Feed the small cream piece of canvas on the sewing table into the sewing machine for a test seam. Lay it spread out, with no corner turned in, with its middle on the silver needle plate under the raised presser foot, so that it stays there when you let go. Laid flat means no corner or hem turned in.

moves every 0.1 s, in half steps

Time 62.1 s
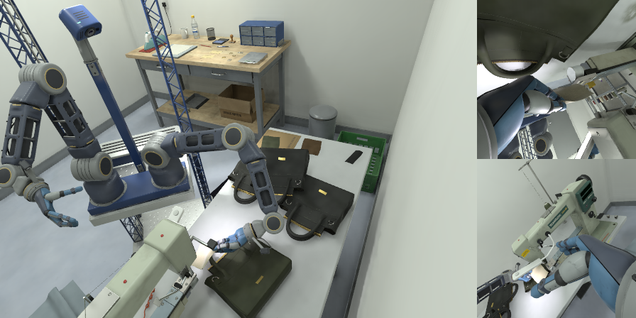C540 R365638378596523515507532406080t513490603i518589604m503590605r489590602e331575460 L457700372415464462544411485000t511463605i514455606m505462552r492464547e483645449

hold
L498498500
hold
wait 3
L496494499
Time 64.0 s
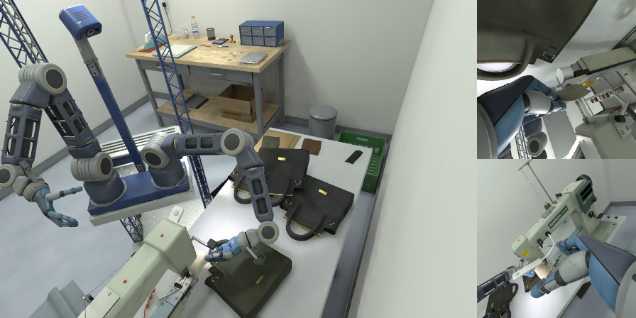C540 R365638378596523515507532406080t513490603i518589604m503590605r489590602e331575460 L451700364415463462545412485000t511463605i514455606m505462552r492464547e482647443

hold
hold
hold
L497502497499500494500
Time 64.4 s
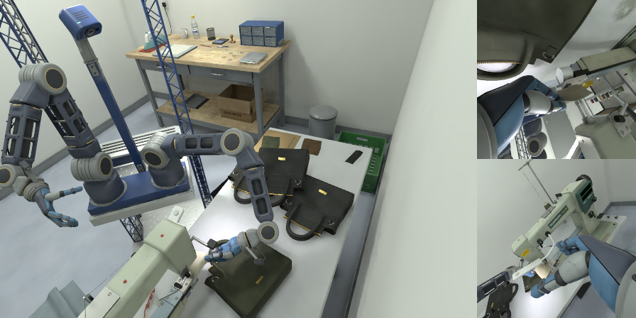C540 R365638378596523515507532406080t513490603i518589604m503590605r489590602e331575460 L451700363415463462545412485000t511463605i514455606m505462552r492464547e482646443

L494504491495498489500
L491506488494498485500
L491506486496498481500
L489508486495498479500
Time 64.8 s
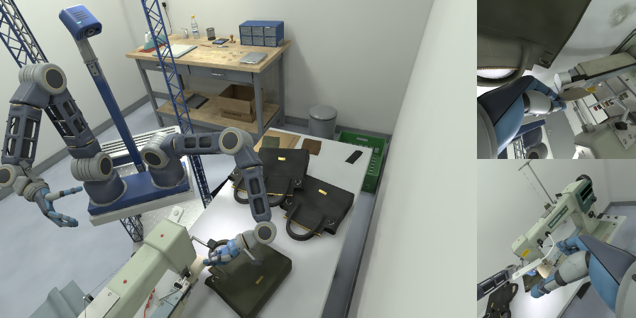C540 R365638378596523515507532406080t513490603i518589604m503590605r489590602e331575460 L450702361412471462536407488000t511463605i514456606m505462552r492464547e481643442

L489506486493498477500
L491508486493496477500
L491506488492496475500
L491506490493498477500
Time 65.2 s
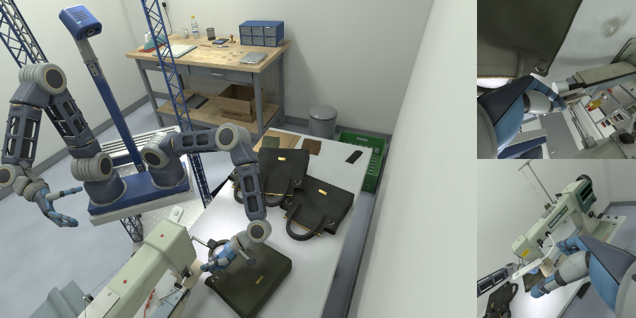C540 R365638378596523515507532406080t513490603i518589604m503590605r489590602e331575460 L448704357409485461519402494000t511463605i514456606m505462552r492464547e479638441

L492504492494498481500
L492504494496498484500i502514495
L495502495497498486500
hold
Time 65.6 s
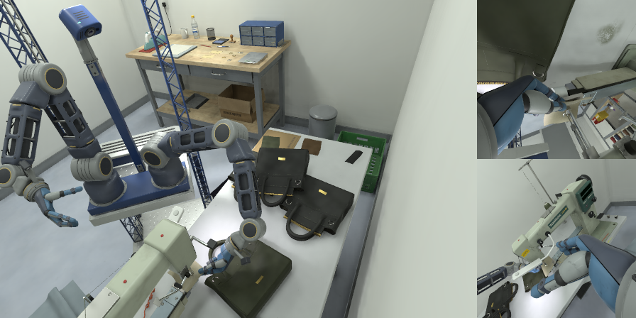C540 R365638378596523515507532406080t513490603i518589604m503590605r489590602e331575460 L446706355408495460507400498000t510464605i514457605m505462552r492464547e477634440

hold
hold
hold
hold
